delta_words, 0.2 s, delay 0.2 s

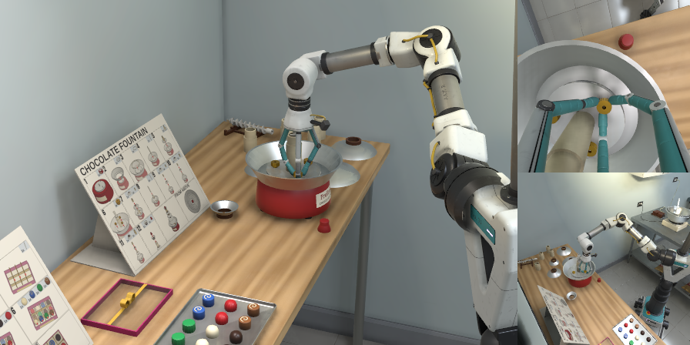R 111 954 2082, 1 100 8, -90 4 -43, 19, tips 0 -15 198, 15 8 199, -14 7 199. Base. Camera 1078, 0 42 91, 100 0 0

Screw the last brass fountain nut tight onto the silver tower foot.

R left 1 up 2 tipaway 0 open 8t500495500i503502500m497502500 B500500500
